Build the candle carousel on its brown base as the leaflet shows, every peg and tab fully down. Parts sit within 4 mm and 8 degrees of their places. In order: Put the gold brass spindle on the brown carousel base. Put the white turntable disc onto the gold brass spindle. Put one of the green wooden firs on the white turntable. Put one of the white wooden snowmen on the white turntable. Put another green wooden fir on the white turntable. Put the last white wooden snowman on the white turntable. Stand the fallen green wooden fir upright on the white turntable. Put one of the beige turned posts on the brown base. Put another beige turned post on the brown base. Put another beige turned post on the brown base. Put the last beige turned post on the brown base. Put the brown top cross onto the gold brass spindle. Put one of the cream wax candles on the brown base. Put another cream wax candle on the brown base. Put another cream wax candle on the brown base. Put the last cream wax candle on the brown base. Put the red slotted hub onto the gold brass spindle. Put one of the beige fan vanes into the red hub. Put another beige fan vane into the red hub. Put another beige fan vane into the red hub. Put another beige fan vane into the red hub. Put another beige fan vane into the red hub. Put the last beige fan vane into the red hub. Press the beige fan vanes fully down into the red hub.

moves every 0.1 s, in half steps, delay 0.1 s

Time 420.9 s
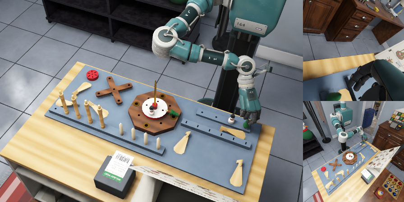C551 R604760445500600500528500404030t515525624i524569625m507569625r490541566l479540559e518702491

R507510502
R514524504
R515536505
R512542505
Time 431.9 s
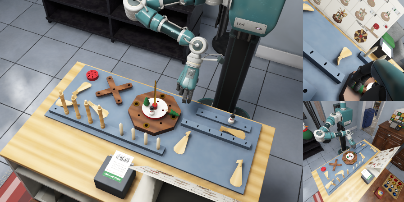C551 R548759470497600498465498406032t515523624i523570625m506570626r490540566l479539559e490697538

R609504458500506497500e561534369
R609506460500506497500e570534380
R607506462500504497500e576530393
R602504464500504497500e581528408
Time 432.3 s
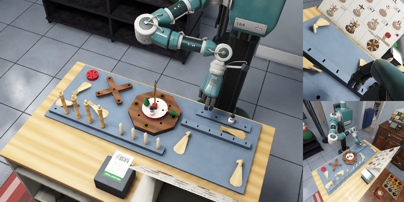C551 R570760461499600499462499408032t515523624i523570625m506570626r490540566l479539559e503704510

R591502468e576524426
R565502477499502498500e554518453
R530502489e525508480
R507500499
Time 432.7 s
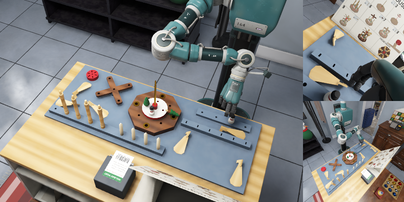C551 R589761454500600500460500408032t515523624i523570625m506570626r490540566l479539559e518709493

R501500502500500500500
hold
R508510501t500502500i500499500m500498499
R517530498t501507499i500497500m500496499r500500499l500500499
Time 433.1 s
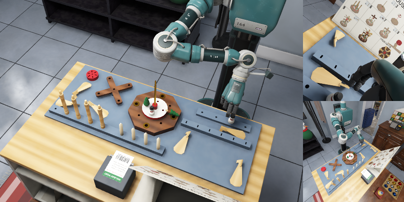C551 R589761454500600500459500409032t515523624i523570625m506570626r490540566l479539559e519709493

R520546498501500502500t500502500i500499500m500498499r500501500l501500500
R516552497t500499500i500501500m500501500r500500501
R509542498r500500501l500500501
hold
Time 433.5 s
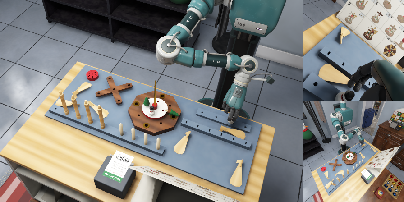C551 R592769453499600501459500409027t515526624i523568625m506568625r490540566l479539559e522714492

hold
hold
Rt500504500i500496500m500496500
R503500500
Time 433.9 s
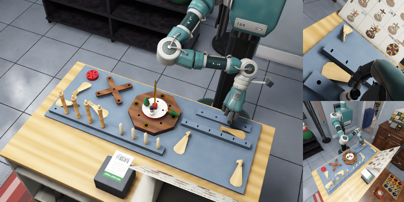C551 R592772453500600500459500409030t515525624i523570625m506569625r490540566l478539560e522716493

Rt500504500i500496500m500496500
Rt500503500i500496500m500496500
Rt500503500i500496500m500496500
Rt500503500i500495500m500496500
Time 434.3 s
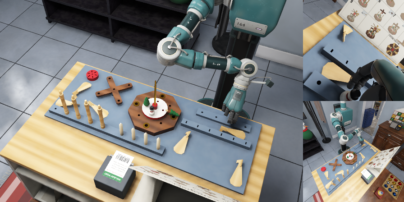C551 R592772453500600500459500409020t515529624i523564625m506564625r490540566l478539560e522716493

Rt500503500i500495500m500495500
Rt500503500i500495500m500496500
Rt500503500i500495500m500495500
Rt499499500i500495500m499500500
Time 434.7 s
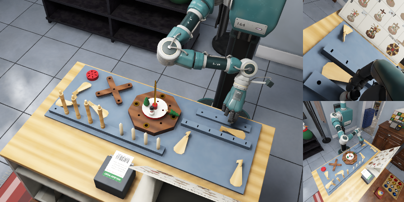C551 R592772453500600500459500409012t516532624i523558625m506559625r490540566l478539560e522716493

Ri500495500m500501500
Rt500502500i500499500m500498500
Rt501508499i499498499m500495499r500500499l501500499
Rt501510498i499498498m500494498r500500497l501500497
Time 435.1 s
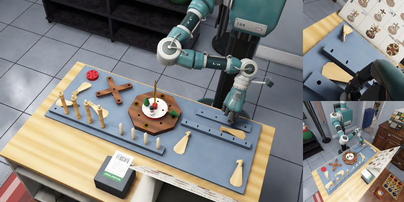C551 R592772453500600500459500409010t515531624i524555626m506559626r490540566l478539560e522716493

R500488503t501510497i499496498e496488498
R498468507500502500500t500509497m500494497r500500497l501500497e493480495
R480462520500512500500t500509497i499495499m499492497r500500497l501500497e484484506
R455472540500526500500r500500497e470496524
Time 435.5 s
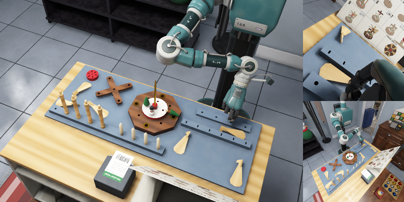C551 R591768454500600500458500409007t515534624i523554625m507559626r490540563l479539556e522714492

R431482558499538498500t500510497r500500497l500500498e458500540
R418486567499544498500t500512497m500492496r500500497l500500498e452478539
R412486569498548501500t500513496i499495498e447452533
R409486566500550503500t500514496m500491496r500501498l500501498e448438532
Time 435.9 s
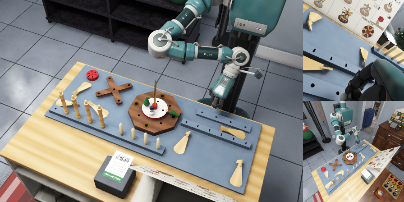C551 R576764466501600500435500424007t515534624i523553625m506558626r491540559l479539553e514712499

R405486559500550500500e448426540
R399484549500550500500r499501498e446418550
R391480534501552502500r499501499l500501499e448418559
R388480515501552502500e450434570
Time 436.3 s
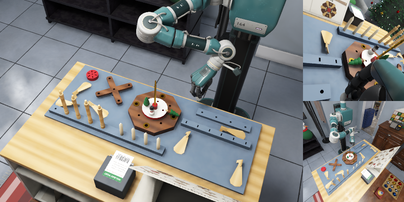C551 R556761477500600500412500453006t515534624i523553625m506558626r490541557l479540552e503697507

R388478503500550500500e459458578
R388478494500550500500m500490495r500501499l500501499e465472576
R389478488501548502500
R392478486501546502500
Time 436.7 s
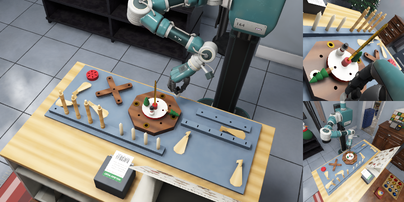C551 R532757477500600500401500488006t515534624i523553625m507558626r490542556l478541551e493687523

R409488487500540500500
R437506492498528501500
R466516498500516503500
R489510499i500497499r500501500
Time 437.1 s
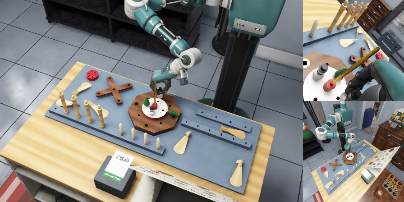C551 R514757474500600501401500513006t515534624i523553625m507558626r490542556l478542550e491686531

hold
hold
hold
hold
hold
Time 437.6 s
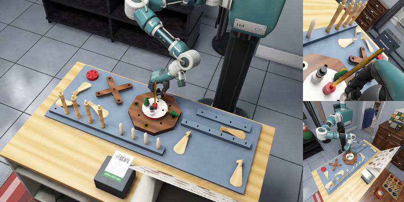C551 R513758474500600501401499514006t515534624i524553625m507558626r490543556l478542550e491686531

R503502500
R503504500503500500500
R504506499
R504508499503500500500
R504508499
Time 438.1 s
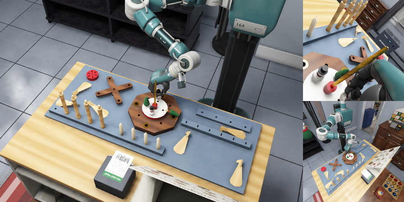C551 R514759474500600502401499514006t515534624i524553625m507558626r490543556l478542550e491687530

R503508500501500502500
R503506500501500502500
R501504502m498489494
R501502502
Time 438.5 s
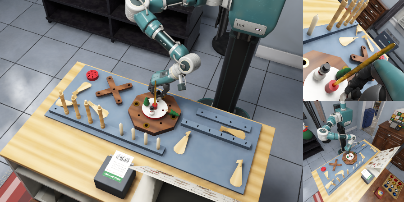C551 R514761474499600504401499514006t515534624i524553625m507558626r490543556l478542550e491688529

R501502504
R501504504
Rt499508497i500501500m500491496
R503504500
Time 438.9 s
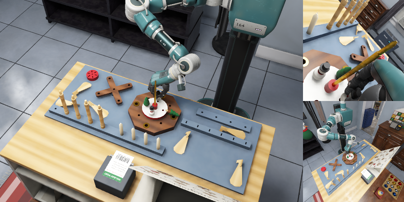C551 R513762475499600504401499514005t515535624i524552625m505558626r490543556l478542550e491688530

R503506500501500502500
R503508497504500502500
R505508496508500503500
R503508497507500502500
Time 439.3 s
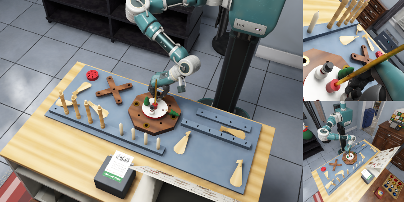C551 R513763474498600506401498514006t515535624i524553625m505558626r490543556l478542550e491689528

R503508500
R503506503
R503504500
R503502500
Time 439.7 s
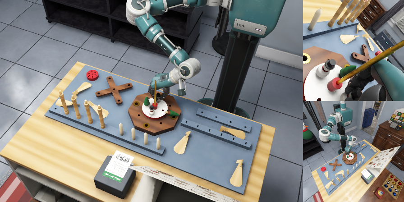C551 R514765474498600508401497514006t515535624i524553625m505558626r490543556l478542550e492690527

Rt498508498i499499500
hold
Rt498510497i499498499m500490495
Rt498512497i500497499
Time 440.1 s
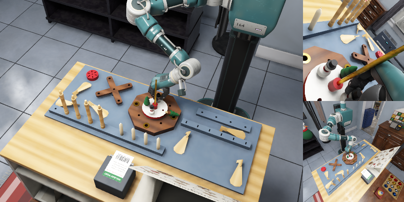C551 R514765474498600508401497514007t515534624i523553625m505558626r490543556l478542550e492690526

Rt499507498i500499499m500494497
Rt500501500i500501500m500499500
Rt500499500m500501500
Rt500498500i500502501m500501500
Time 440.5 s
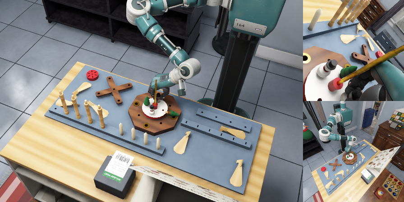C551 R514765474498600508401497514008t515534624i523554625m505559626r490543556l478542550e492690526

Rt500498500i500503501m500502500
Rt500497499i500503500m500503499
Rt500492500i500511500m500508500r500498502l500500502
Rt501491500i500513500m500509500r500499504l500499503
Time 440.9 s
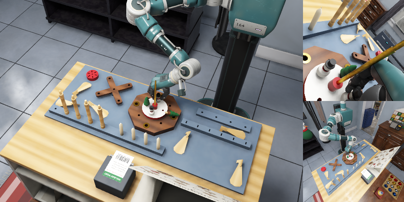C551 R514765474498600508401497514013t514531624i523557625m505562625r490543556l478542550e492690526

Rt501495500m501506500l501498506
Rr500499506l500499503
Rl501498503
Rr500499505l501499503
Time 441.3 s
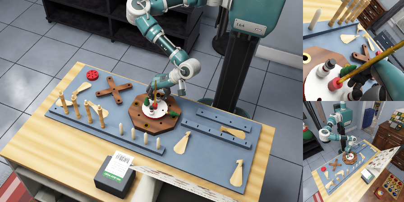C551 R514765474498600508401497514030t515524624i523569625m506569625r490541562l478540555e492690526

R503488500r500500502l501499503
R503468500r500500502
R505454503501498502500l500500501e497472505
R510450505504494502500l500500501
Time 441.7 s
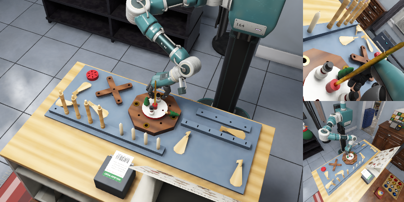C551 R514761474498600508401497514030t515524624i523569626m506569625r490540566l479539558e492689527

R519458507510482502500
R532478512521464503500e510444478
R543494516529450506500e518444460
R547498517531446508500e518466463
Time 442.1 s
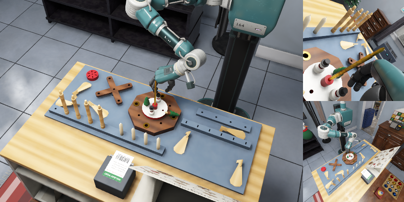C551 R518754476494598517400495494030t515524624i523569626m506569625r490540566l479539559e493681525

R549502516532444509500
R543504507532444512500
R537504494529442515500
R532506485526442517500
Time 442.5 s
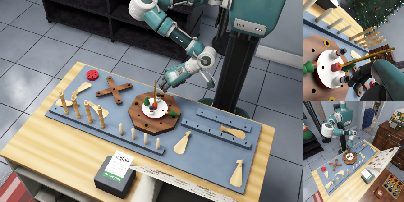C551 R526755479476592532412493453030t515524624i523569626m506569625r490540566l479539559e497676516

R527508476524444521500e533486447
R522510467521444524500e538482446
R517510461521444527500e539490450
R511510458519444528500e532502461
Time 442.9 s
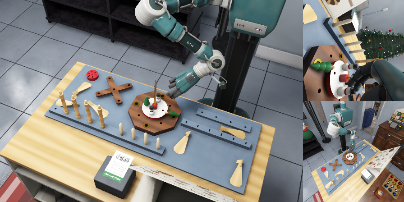C551 R530756473449580531441493420030t515524624i523569626m506569625r490540566l479539559e504673504

R510512457517444528500e529500466
R509512455517442528500e529488469
R508510458515446527500e523490477
R507508465513456521500e500506497
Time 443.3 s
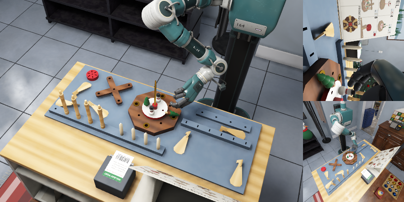C551 R530759463424564513480496402030t515524624i523569626m506569625r490540566l479539559e511672496

R504508478509470513500e487518509
R502504490504486507500e488512508
Re497508503
hold
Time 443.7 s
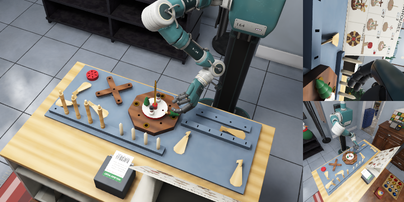C551 R530760459418557501499500400030t515524624i523569626m506569625r490540566l479539559e511674496

hold
R504514505499500496500t500496501i500504500m500504500e488522511
R507530505499500490500e477544520
R507540505501500489500e471552525
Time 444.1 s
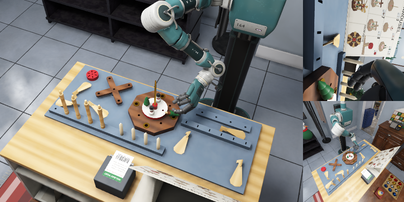C551 R531762459419559501499500400033t515523624i523571626m506571625r490540566l479539559e510676497

R505542506499500490500e476554524
R501542504499500493500e478554527
R494536502e483550526
R496520501e486532520
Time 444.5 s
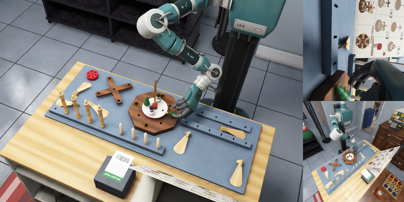C551 R531770459423564501498500400037t515521625i523573626m506573625r490540566l479539559e506688501

Re492510509
R503500500
hold
hold
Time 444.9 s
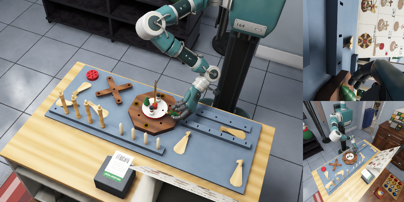C551 R531772459423564501499500400037t515521625i523573626m506573625r490540566l479539559e504692504

R501500502
R503504503e495514510
R503506503e492522515
R501506502e492516512
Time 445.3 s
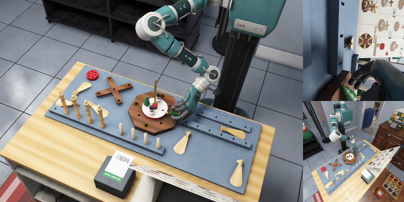C551 R531773460423564501499500400037t515521625i523573626m506573625r490540566l479539559e504693504

Re495506507
hold
hold
hold
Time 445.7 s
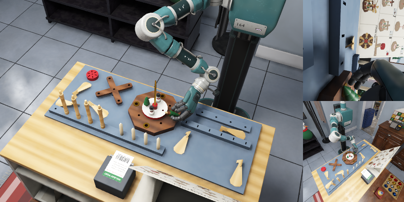C551 R531774459423564501499500400037t515521625i523573626m506573625r490540566l479539559e503695506

Rt500506500i500497500m500497500
Rt500508500i500495500m500495500
Ri500495500m500495500
Rt500506500i500494500m500494500
Rt500505500i500494500m500494500
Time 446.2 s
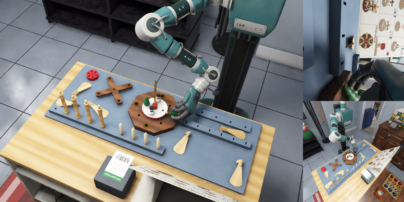C551 R531774459423564501499500400026t515527625i523569626m506569626r490540566l479539559e503695506

Rt500505500i500497500m500494500
Rt500506500i500500499m500494500
Rt500503499i500496499m500498499
Rt500508497i499493499m500496498r500500499l500501499
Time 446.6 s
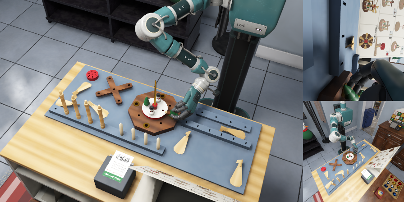C551 R531774459423564501499500400018t515532625i524567626m506563626r490540566l479539559e503695505

Rt501513495i499490498m499494496r500500497l501500497
R503498503t501514495i499489497m499492496
R503484503t500512496r500500497l501500497
R503470503r500500497l500500497
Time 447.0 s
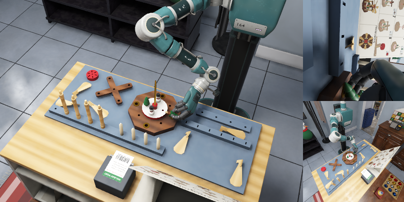C551 R531773459423564501499499400015t516535624i524566626m506564625r490540564l479539557e503695505

R503460503i499492498
R503462500i499493498r500500497l500500498
R503476500
Rr500501497l500501498
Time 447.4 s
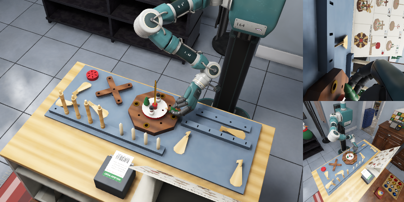C551 R531767460423564501499500400014t516534624i524564625m506563625r490540560l479539554e502691507

R503498500
hold
R503496500502498499500r499501498l500501499
R501486502503490495500
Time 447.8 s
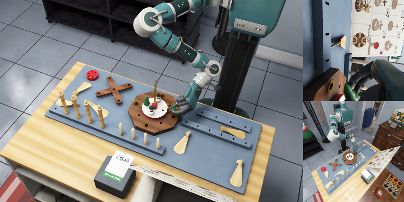C551 R531766459423564501499500400014t516534624i524564625m506563625r491541558l479540552e501691507

R498474504505478488500e467470556
R498472507508466482500e448476599
R497474508511458477500r500502499l500501499e443488629
R494476505512454474500
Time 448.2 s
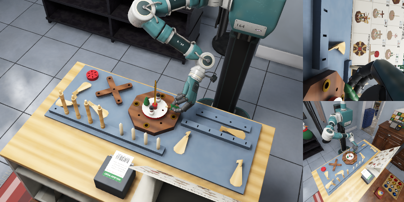C551 R531761460431572490518503402014t516534624i524564625m506563625r490542556l478541551e495687518

R495480504512452474500
R497480503514450474500e478478618
R497480505514452474500e491486599
R495480504514456477500e495480573
